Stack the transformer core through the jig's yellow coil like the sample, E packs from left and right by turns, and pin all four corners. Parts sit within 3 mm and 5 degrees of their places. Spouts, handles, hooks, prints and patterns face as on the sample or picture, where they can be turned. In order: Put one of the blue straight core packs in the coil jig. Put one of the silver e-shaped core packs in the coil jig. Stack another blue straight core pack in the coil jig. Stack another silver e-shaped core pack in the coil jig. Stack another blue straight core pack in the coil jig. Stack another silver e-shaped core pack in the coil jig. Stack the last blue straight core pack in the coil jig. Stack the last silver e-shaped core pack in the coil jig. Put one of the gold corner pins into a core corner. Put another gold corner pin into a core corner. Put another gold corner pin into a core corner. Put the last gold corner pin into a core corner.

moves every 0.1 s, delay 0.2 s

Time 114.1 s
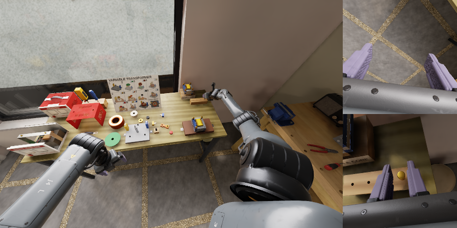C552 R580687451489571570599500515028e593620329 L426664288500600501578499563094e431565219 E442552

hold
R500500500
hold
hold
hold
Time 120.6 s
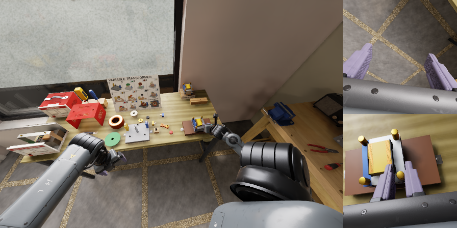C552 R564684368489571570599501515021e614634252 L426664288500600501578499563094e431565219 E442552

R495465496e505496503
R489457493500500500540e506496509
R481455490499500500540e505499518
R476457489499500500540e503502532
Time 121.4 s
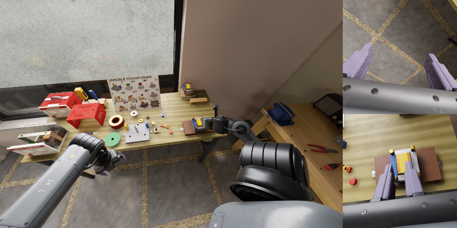C552 R553655361489571570599501515024e618633269 L426664288500600501578499563094e431565219 E442552

R500501499499500500540e500499505
R500501500499500500534e500499502
Re500500501
hold
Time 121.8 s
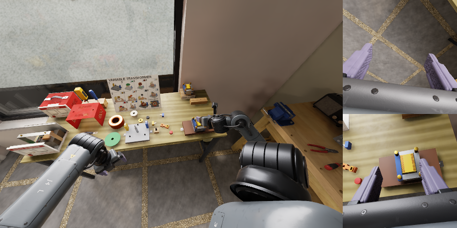C552 R552652361489571570599500515081e618632274 L426664288500600501578499563094e431565219 E442552

hold
hold
hold
hold
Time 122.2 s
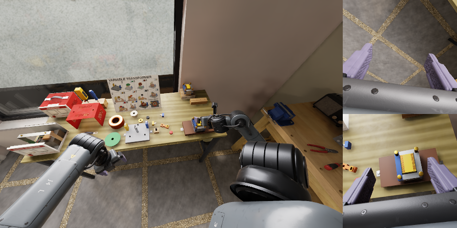C552 R552653361490571569599500515094e618632274 L426664288500600501578499563094e431565219 E442552

hold
hold
hold
hold
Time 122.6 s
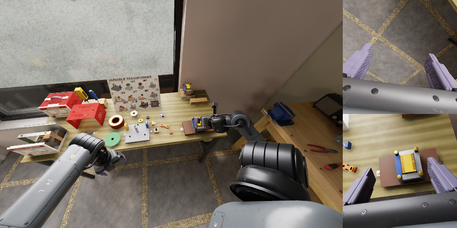C552 R552653361490571569599500515094e618632274 L426664288500600501578499563094e431565219 E442552

hold
hold
hold
hold
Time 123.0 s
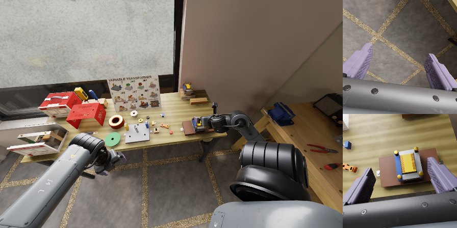C552 R552653361490571569599500515094e618632274 L426664288500600501578499563094e431565219 E442552

done
